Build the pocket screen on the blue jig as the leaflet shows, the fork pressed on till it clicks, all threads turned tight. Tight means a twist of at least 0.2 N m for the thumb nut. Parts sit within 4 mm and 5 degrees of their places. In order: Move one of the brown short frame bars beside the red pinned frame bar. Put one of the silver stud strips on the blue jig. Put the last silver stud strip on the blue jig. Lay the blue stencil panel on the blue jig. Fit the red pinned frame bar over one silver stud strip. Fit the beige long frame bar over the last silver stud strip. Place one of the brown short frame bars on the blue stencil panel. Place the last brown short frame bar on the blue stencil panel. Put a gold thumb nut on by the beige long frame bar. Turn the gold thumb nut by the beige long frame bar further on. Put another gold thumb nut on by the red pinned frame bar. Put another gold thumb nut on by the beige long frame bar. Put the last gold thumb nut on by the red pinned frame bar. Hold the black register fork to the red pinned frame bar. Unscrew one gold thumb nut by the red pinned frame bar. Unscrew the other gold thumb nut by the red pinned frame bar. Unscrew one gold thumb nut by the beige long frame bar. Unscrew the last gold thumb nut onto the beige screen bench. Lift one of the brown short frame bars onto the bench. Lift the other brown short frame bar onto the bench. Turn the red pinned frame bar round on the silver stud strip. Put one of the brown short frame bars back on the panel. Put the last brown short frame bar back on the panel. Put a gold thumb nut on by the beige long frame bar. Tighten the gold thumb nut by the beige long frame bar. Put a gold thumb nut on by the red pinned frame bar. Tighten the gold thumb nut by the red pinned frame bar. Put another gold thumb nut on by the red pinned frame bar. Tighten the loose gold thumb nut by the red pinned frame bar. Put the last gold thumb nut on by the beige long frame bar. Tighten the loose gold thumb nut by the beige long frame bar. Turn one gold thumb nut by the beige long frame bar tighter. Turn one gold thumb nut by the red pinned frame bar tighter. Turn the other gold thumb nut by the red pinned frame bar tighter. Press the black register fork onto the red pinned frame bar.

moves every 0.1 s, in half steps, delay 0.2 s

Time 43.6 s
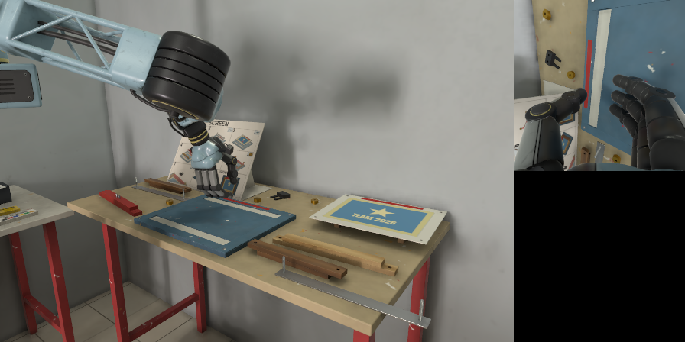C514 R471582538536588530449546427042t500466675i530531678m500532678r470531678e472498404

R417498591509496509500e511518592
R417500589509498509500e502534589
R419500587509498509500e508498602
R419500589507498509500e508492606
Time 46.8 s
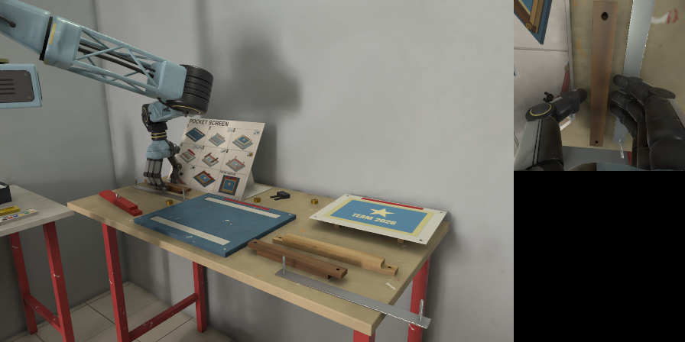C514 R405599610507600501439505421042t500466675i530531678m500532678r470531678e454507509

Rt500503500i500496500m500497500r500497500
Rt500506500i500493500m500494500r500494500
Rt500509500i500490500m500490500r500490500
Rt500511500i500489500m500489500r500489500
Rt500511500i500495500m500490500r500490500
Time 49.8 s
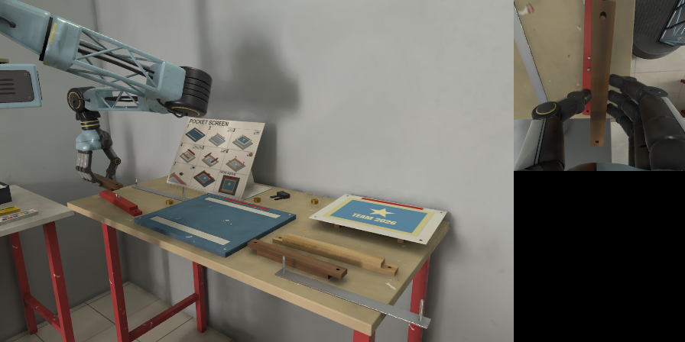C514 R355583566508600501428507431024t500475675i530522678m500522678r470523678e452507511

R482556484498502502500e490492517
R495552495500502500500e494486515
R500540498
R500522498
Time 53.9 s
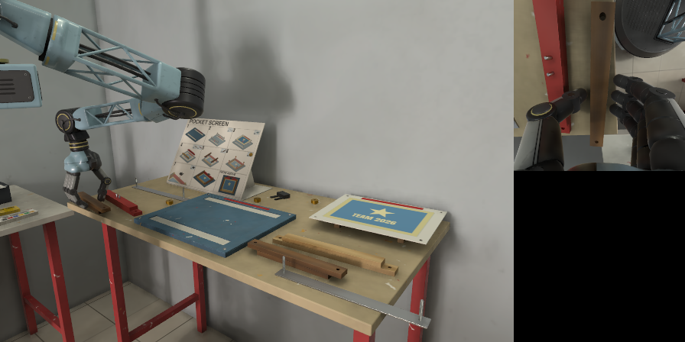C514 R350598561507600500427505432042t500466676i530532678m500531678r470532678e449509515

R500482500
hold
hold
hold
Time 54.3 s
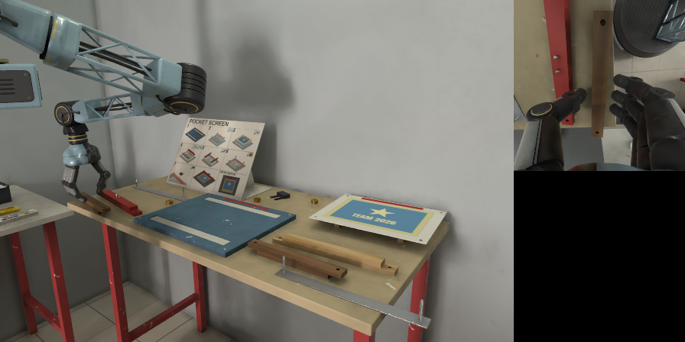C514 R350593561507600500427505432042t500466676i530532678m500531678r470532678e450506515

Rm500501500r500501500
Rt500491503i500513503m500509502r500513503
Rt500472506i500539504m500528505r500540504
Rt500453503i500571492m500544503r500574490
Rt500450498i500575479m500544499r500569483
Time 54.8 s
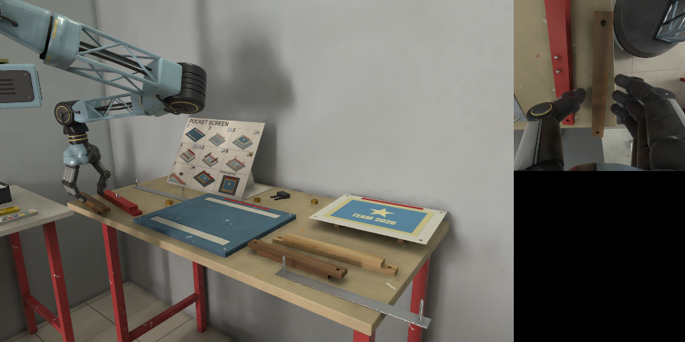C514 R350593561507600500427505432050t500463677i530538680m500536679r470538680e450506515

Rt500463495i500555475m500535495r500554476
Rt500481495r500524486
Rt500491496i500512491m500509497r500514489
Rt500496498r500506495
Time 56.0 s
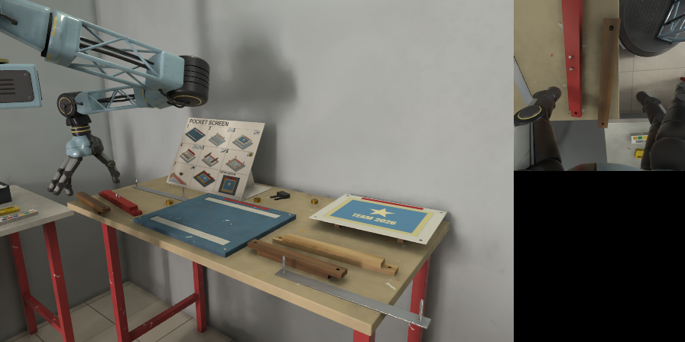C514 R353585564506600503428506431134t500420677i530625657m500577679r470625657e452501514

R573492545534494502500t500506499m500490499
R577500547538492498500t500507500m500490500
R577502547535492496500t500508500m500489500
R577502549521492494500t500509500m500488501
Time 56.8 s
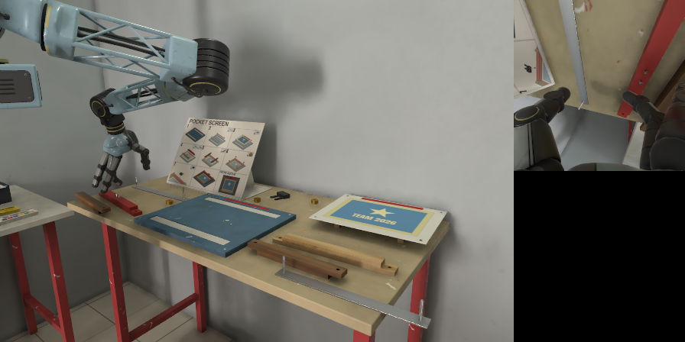C514 R384582585506595531436528429088t500438676i530625657m500548677r470625657e469490493

R566512552463494506500t500509500m500489486e483474544
R550522540469496506500t500509499m500490490
R533538524477498505500t500510495m500491495
R521546512486498502500t500511490m500498499
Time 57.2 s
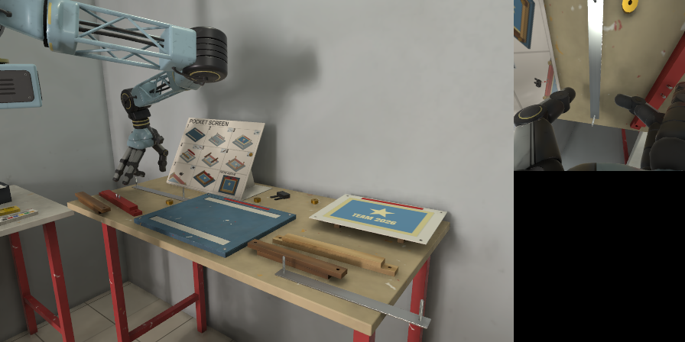C514 R397584594503599511438511422065t500446676i530625657m500535663r470625657e467485499

R513546508490498503500t500511486m500497500
R507544505494498501500t500511486
R502540502t500510490
R500536500t500508495
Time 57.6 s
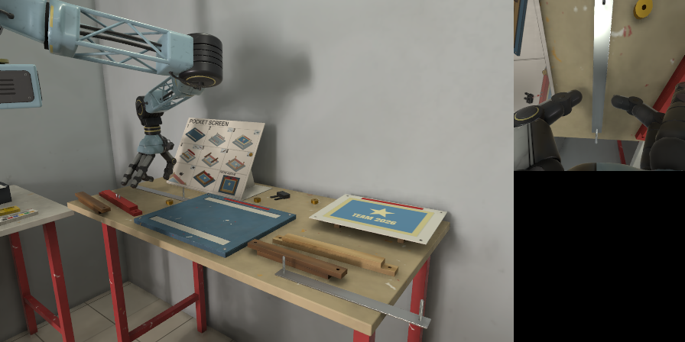C514 R401594596500600500439500420044t500462663i530625657m500529660r470625657e463489505

R500528500500500500500t500499504i500498502m500492497r500498502
R500518498t500494504i500500499m500499500r500500499
Rt500498500m500501500r500500499
Rt500502497i500500499r500501499
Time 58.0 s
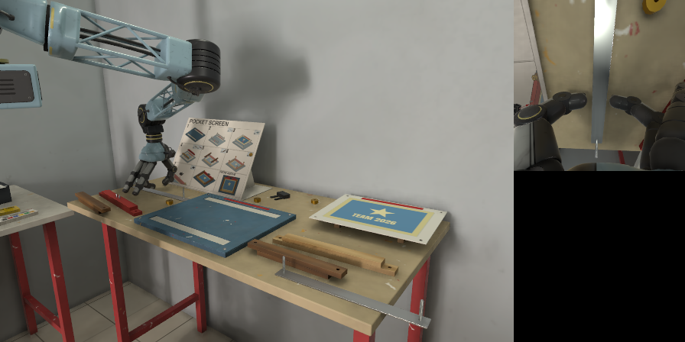C514 R401600596500600500440500420035t500465661i530624657m500524659r470624658e461492506

R500498500
hold
R500500500t500504500
R500504500i500503497
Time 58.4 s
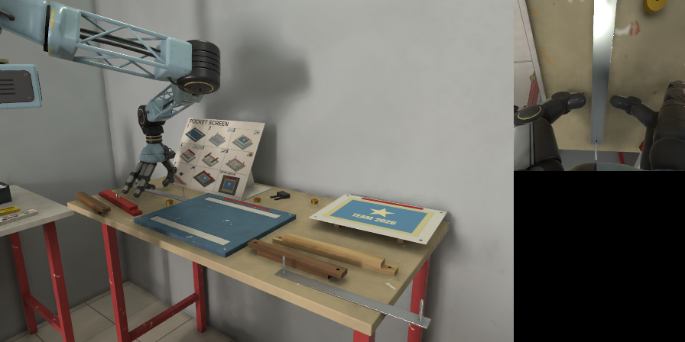C514 R401600596500600500440500420037t500467658i530619662m500527660r470625656e461492506

R500510500t500503500
R498512500i500503497
R498512500i500507494
R500512500
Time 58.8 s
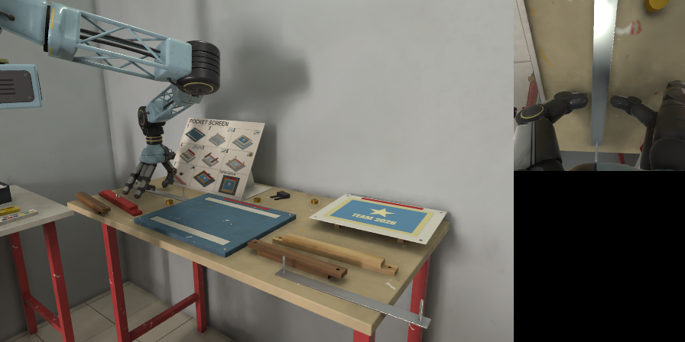C514 R401601596500600500440500420034t500470658i530618663m500527660r470625657e461493506

R500512500e496514500
R500512500
R500510500
R502510500
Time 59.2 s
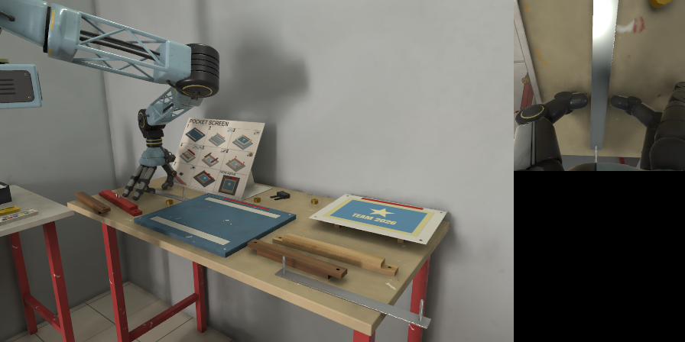C514 R400604596500600500440500420034t500470658i530624658m500527660r470625657e460494506

R500508500
R500508500
R500500500
hold
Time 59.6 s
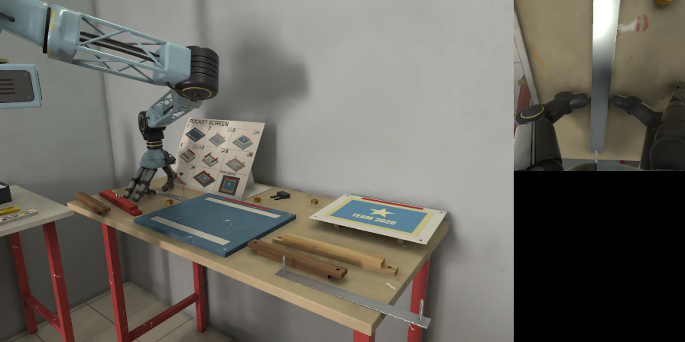C514 R400605597500600500440500420034t500470657i530625657m500528659r470625657e460496506

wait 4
R500500498t500502500m500498500
Rt500505500m500495500
hold
Rm500495500
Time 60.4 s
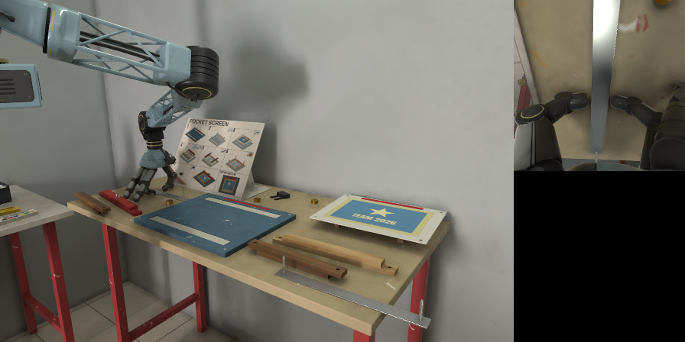C514 R400605597500600500440500420034t500471658i530625657m500527660r470625657e460496506

Rt500503500m500495500
Rm500499500
R500500500t500503500m500501500
Rt500499500m500499500
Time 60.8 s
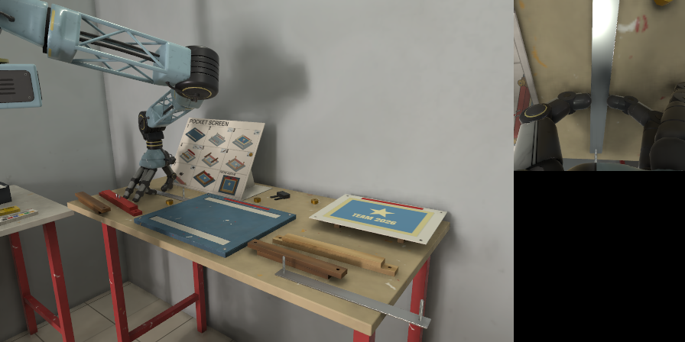C514 R400605596500600500440500420023t500475658i530625657m500522660r470625657e460496506

Rt500501499i500498501m500495498r500497502
Rt500503498i500495505m500491497r500493506
Ri500492507m500492497r500493506
Rt500504498i500493506m500492497r500492506
Rt500505497i500493506m500491496r500492506
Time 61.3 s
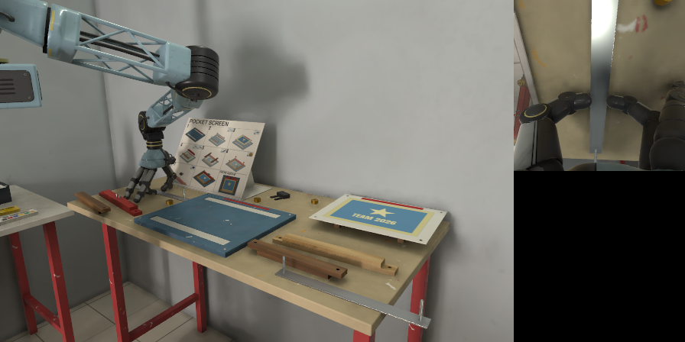C514 R400605596500600500440500420022t500476658i530620661m500521660r470621660e460496506

Rt500506497i500492506m500490495r500492506
Ri500492506m500489495r500492506
hold
R502490502i500494504r500492505
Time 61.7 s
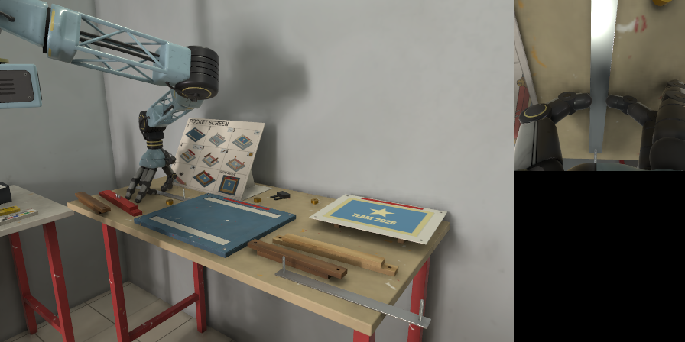C514 R400605596499600499440499420022t500475658i530615665m500521660r470616664e460496506

R502470502
R502438500i500496503r500492505
R504406496r500492505
R526396483500500500500r500492505e532442469
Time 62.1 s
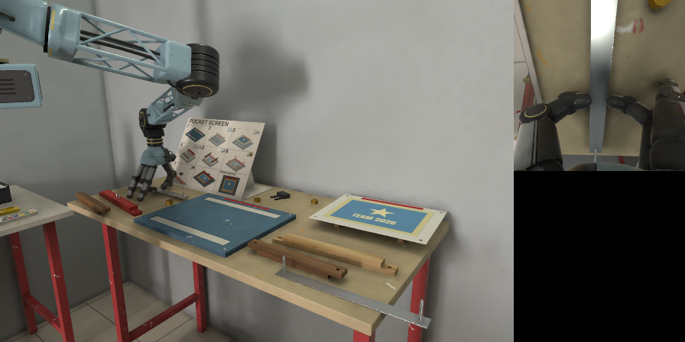C514 R401599597500600499440499420022t500475658i530605672m500521660r470608669e461492506

R555406464498500502500r500492504e543448443
R583436447e547462423
R600466435496500504500r500496502
R609490430496500504500r500496502
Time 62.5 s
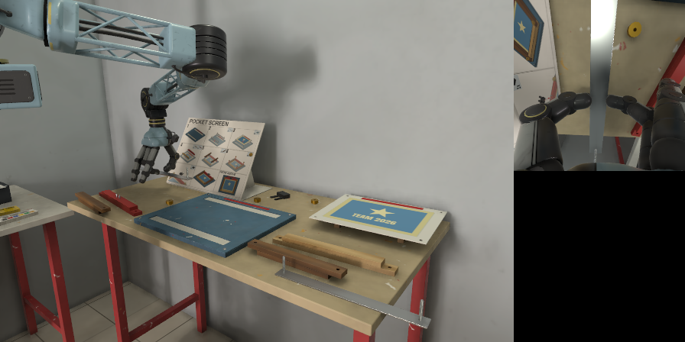C514 R408583592500600499440499420022t500475658i530608670m500521660r470599674e467483500

R611500428496502504500e537488406
R609498430496502504500e531494409
R609498428494502503500e527492410
R609498430494500503500e522490414
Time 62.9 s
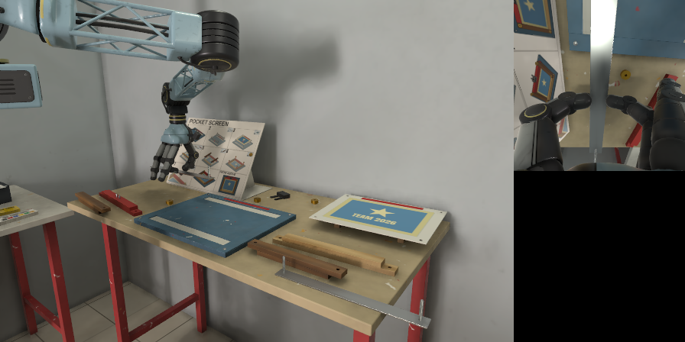C514 R432580576497600497439496421022t500475658i530608670m500520660r470595676e477478476

R609500430494500503500
R609500430496502504500
R609498430496502504500
R609498430496502504500e509494427
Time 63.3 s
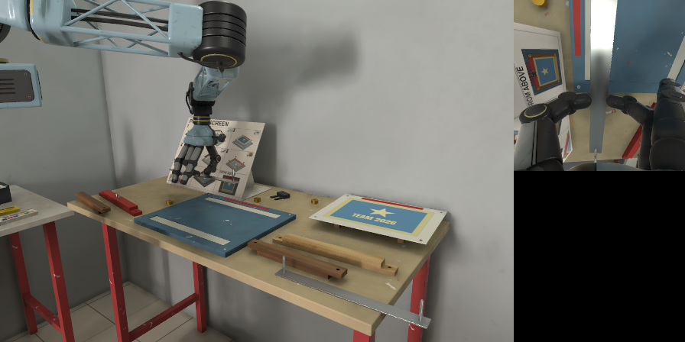C514 R451580564495600493439491421022t500475658i530608670m500520660r470595677e480477463

R607500430496500504500
R594516439496500502500
R574534450
R546552469498502500500
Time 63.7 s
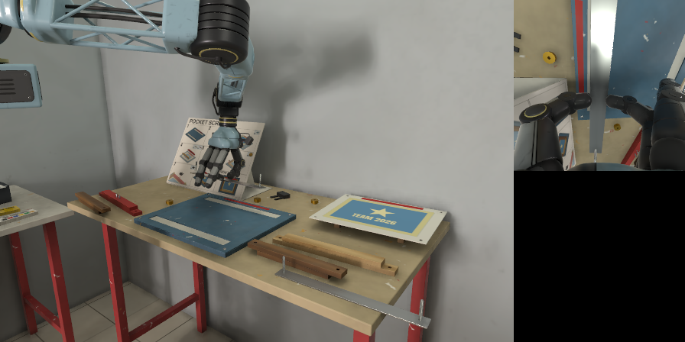C514 R473581550492599491439488422022t500475658i530608670m500520660r470594677e482475448

R524562485498502500500e496538502
R509558495498500500500e495540509
R500550500
R500532500
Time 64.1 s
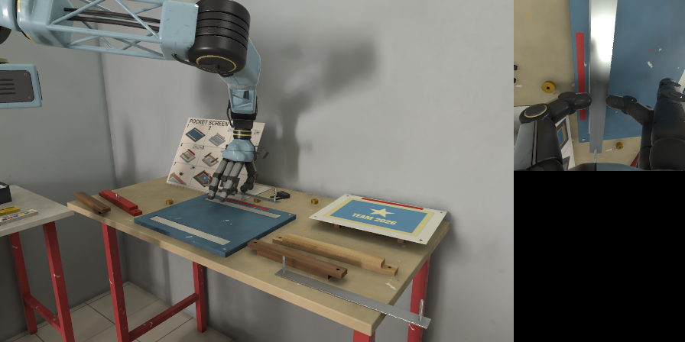C514 R482592544491599489439486422022t500475658i530608670m500520660r470594677e482479443

hold
hold
hold
hold
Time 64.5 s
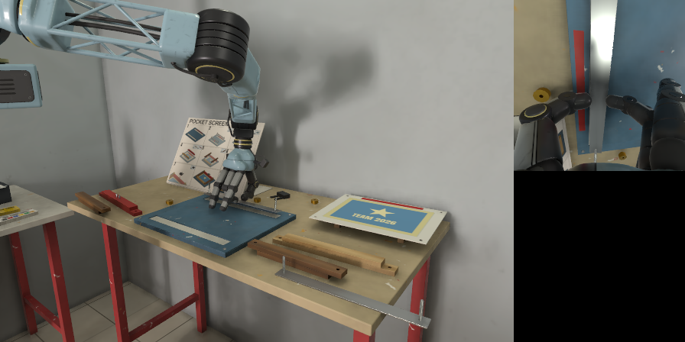C514 R482597544491599489439486422022t500475658i530608670m500520660r470594677e481484445

R498506500
R498512502
R498516502
R500512502
hold
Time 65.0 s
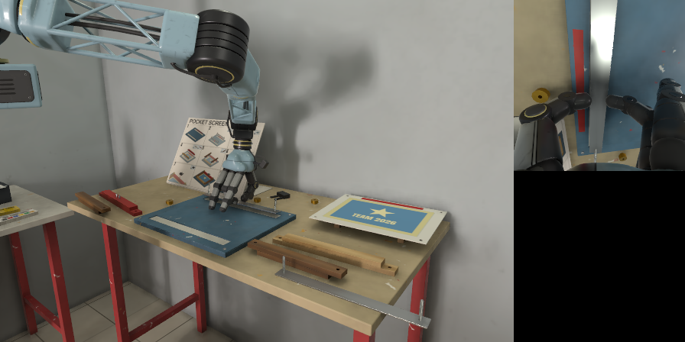C514 R482599544491599489439486422022t500475658i530608670m500520660r470594677e481485445

hold
R498500498
hold
hold
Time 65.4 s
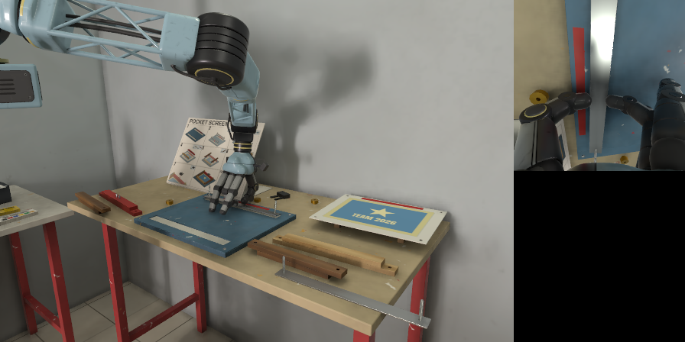C514 R482600544491599489439486422022t500475658i530608670m500520660r470594677e481486446

R500498500
R500500500t500505498m500492497
Rt500502499m500497499
Rt500499500m500501500
hold
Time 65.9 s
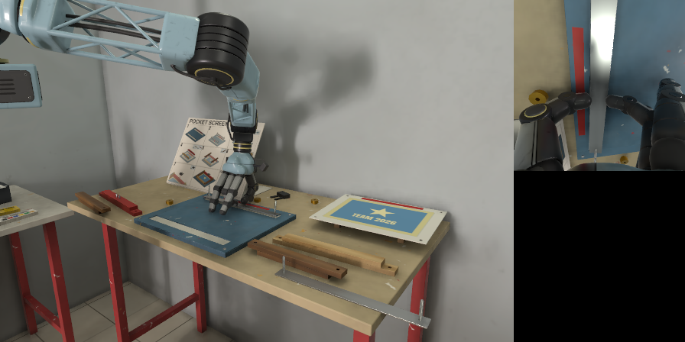C514 R482601544491599489439486422022t500475658i530608670m500520660r470594677e481486445

Rt500498500m500502500
Rt500498500m500502500
Rt500496500m500504500
Rt500493501i500505496m500506500r500510495
Ri500511492r500517491
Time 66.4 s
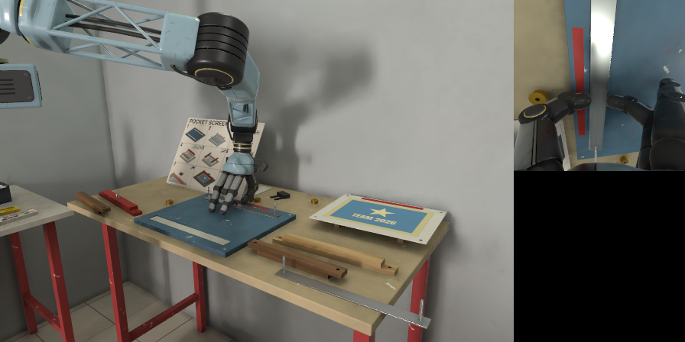C514 R482601544491599489439486422024t500474658i530608670m500522660r470594677e481486445

Rt500494500r500519489
Ri500508494r500516489
Ri500505496r500513490
Ri500505496r500511491
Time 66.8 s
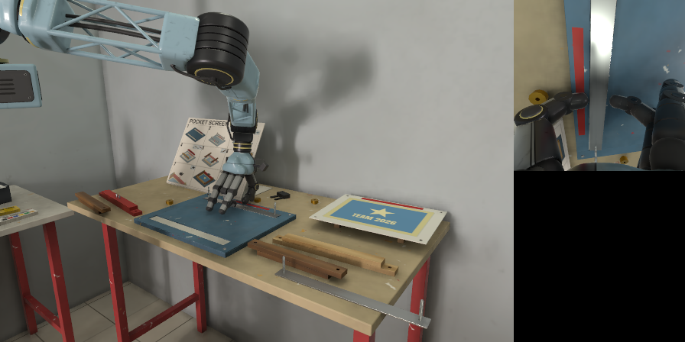C514 R482600544491599489439486422035t500469658i530614666m500527661r470609669e481486445

Rt500499501
Rt500500501i500505496
Rt500501501i500505495
Rr500501499
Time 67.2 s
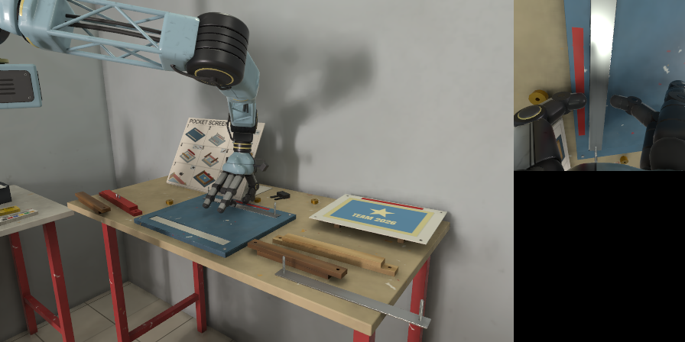C514 R482601544491599489439486422037t500467657i530620662m500528661r470623659e481486445

Rt500501501i500504496
R500500500500500498500t500502501
R498496500504500496500
R498496498509500493500
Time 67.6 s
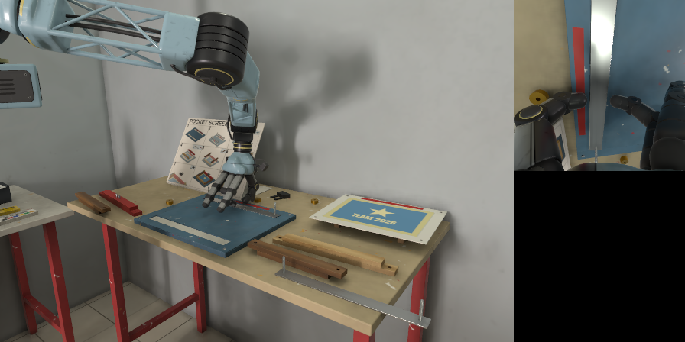C514 R482600544492599489439486422036t500468658i530620661m500528661r470624657e481486445

R498498496511500491500t500501500
R498500496513500489500t500501499i500505496
R498502500513500489500
R498502498513500491500
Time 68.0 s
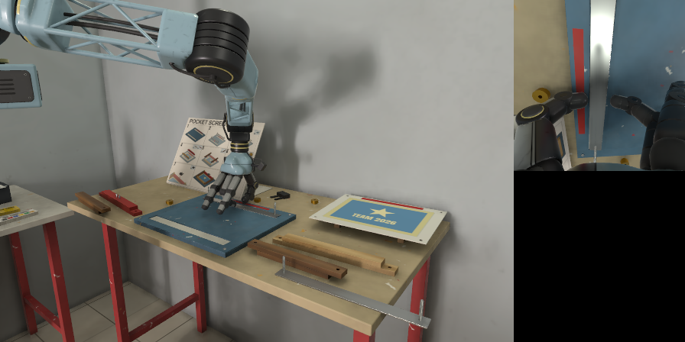C514 R482600544497600495438494421035t500470659i530621660m500528661r470624657e481485442

R498502500511500493500i500501499
R498500500507500495500
R500500500
hold
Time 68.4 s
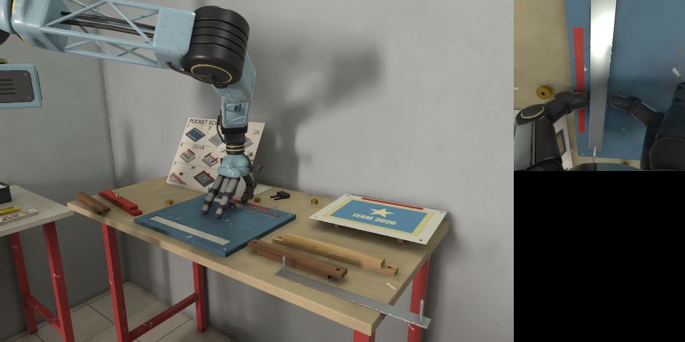C514 R482601544503600503438504422034t500470658i530625656m500528661r470624657e481485436

hold
hold
R500504500
R500506500
R500506500
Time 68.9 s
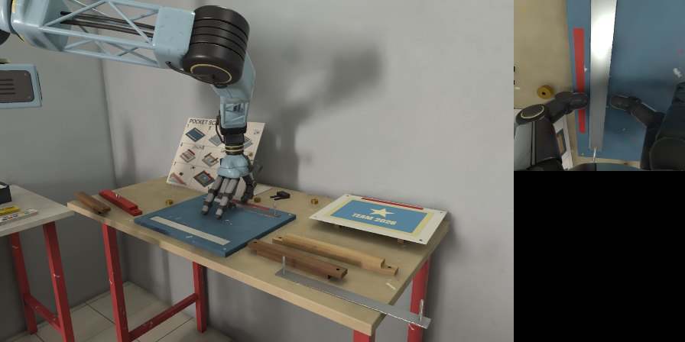C514 R482601544503600504438505422034t500471658i530625656m500528661r470624657e481484435

R500500500
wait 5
R500500502502498500500r500499501
R502498502
R504498504
